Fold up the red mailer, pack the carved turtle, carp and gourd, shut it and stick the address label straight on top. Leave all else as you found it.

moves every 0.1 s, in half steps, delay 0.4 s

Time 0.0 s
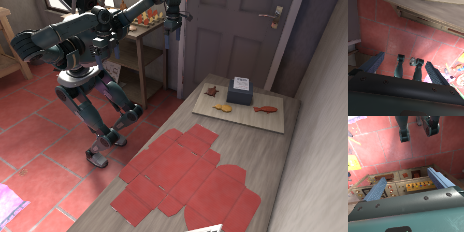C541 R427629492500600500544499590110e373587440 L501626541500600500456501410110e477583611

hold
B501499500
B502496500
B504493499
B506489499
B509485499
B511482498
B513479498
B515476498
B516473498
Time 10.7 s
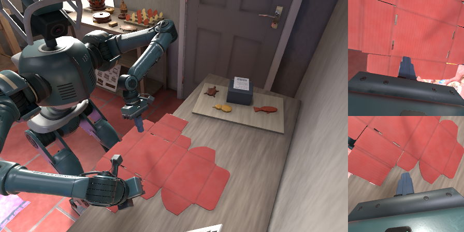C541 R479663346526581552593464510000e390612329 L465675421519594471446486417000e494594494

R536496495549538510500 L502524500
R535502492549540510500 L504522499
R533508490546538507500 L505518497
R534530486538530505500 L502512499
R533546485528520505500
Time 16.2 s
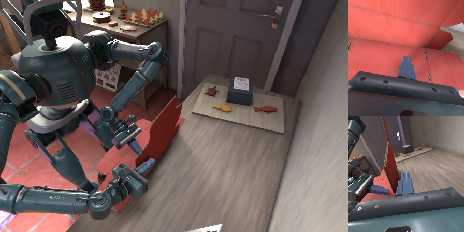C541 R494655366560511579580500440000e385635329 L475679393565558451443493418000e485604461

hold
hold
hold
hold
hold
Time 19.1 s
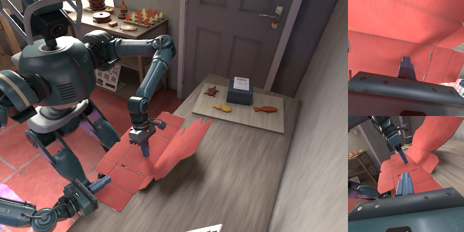C541 R444667365564515576577500436000e340628328 L477680395496598479457480412000e493606478

R460552562498500501500
R496572559
R530578555502500500500
R551572552e566572484
R570548549
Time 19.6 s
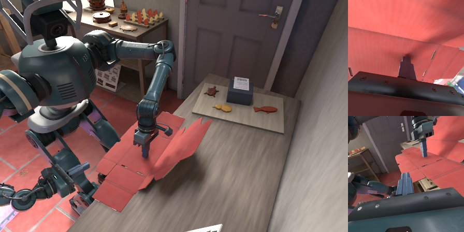C541 R424672380564517575576499435000e328620332 L476681395491598481457479412000e493608477

R580514545
R553464528
R520422509
R509418496
R514434493
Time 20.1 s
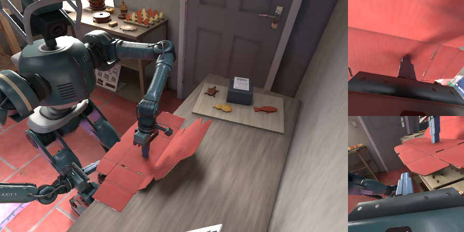C541 R436689394564517575576500435000e345638329 L476681395491598481457479412000e493608477

R526448488
R535456482
R543468478
R548480475e533494492 L498520501
R552490474
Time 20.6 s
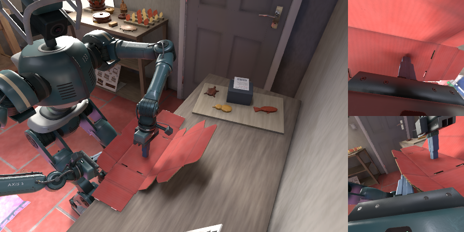C541 R442672396564517575576500435000e344631327 L476680395491598481457479412000e493607477

R549498475
R533502484
R510502494
R472502512498502500500
R442508527 L495508505501498502500
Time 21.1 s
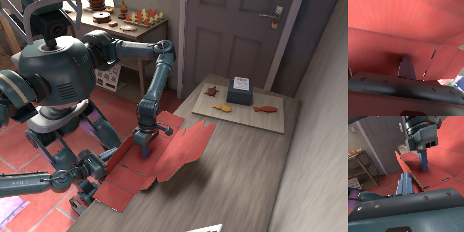C541 R455666390564517575576500435000e353630326 L477681395492598481458479412000e493608477

R430528532500502500500 L488482505500486508500
R434540527 L484450508498470516500
R433524498 L484432508495454519500
R433496465497498503500 L483436510494446523540
R447480448487492509500 L479448519494442525540e506472551
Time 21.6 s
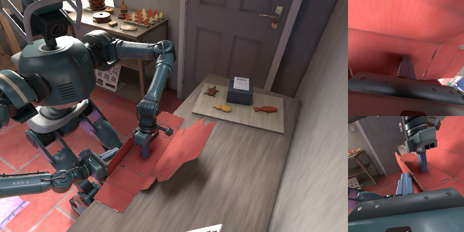C541 R446668394564517575576500435000e346630327 L476680395490598480462478410000e493607478

R465476444478488515500 L478458532493442527540e505474561
R475476442473488518500 L477472544494442525540
R482476440472490520500 L475484549494442525538
R498476442474488520500 L475490551494442525500
R518476445474488520500 L479492552493440527500
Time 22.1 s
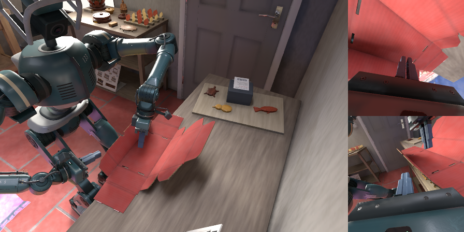C541 R432668385560527575578499438000e331621331 L471665400482593468514470406018e495600491

R536478453473490518500 L479494552493442527500
R549480461473490518500 L479496552494444525500
R555482462473490518500e583504471 L479506552494446523500
R550484465475490516500 L482514545495454519500
R530488479485494511500 L489512528497472512500
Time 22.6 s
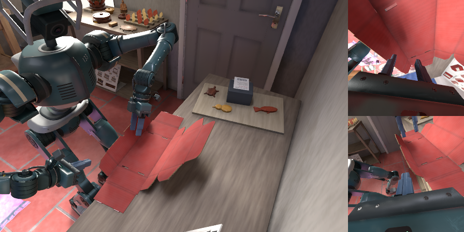C541 R433661371545555570585498447000e333619330 L464661414483586451567474431056e494598511

hold
hold
R500500500500500500500
hold
hold
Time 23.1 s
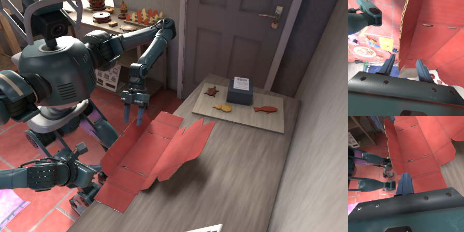C541 R443657364533571562588500453000e349620325 L460663423489581443589482457056e492600523

hold
R500500502
hold
R498500501
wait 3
L497522481500498500500
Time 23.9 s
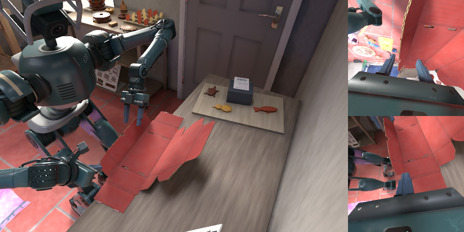C541 R443657364533571562588500453000e349620325 L460663423489582443589482457056e492600522

L491544463500496502500e517512442
L491556454500496502500
L494552459500496500460
L498532477500498500460
L504508491500498500460
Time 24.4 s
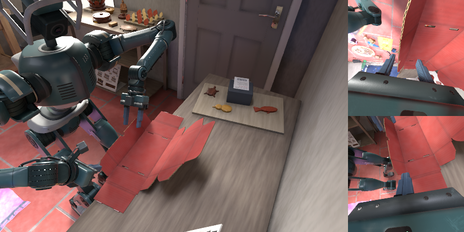C541 R443657365533571562588500453000e349620325 L459667419489582443589483458056e494601516

L509496498500500498460
L507496498
L507498498500500500500
L505498497
L504502499
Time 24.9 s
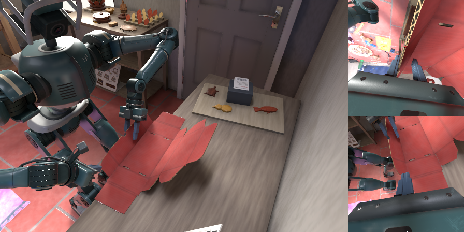C541 R443657365533571562588500453000e349620325 L460674413491582443590482460020e496605508

L502502499
L504502499
L504502499501500502500
L514502493504498509500
L526502486506498516500
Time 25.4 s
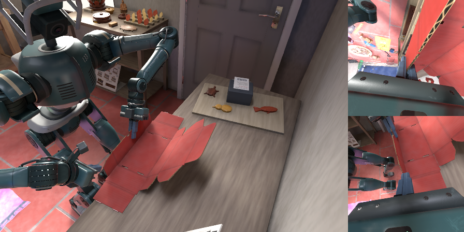C541 R443657365533571562588500453000e349620325 L461673413491582443590482460003e496604509

L532502479509498521500
L530502479507496520500
L520502486e500504490
L507502496501500504500e499496496
hold
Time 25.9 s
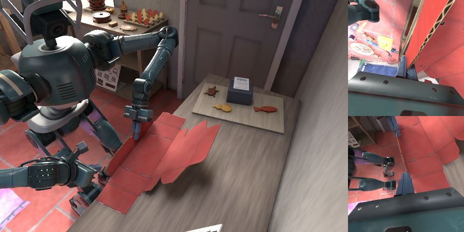C541 R443657365533571562588500453000e349620325 L466673410483583447592493460003e496604508

hold
hold
hold
R510520517
R522540534
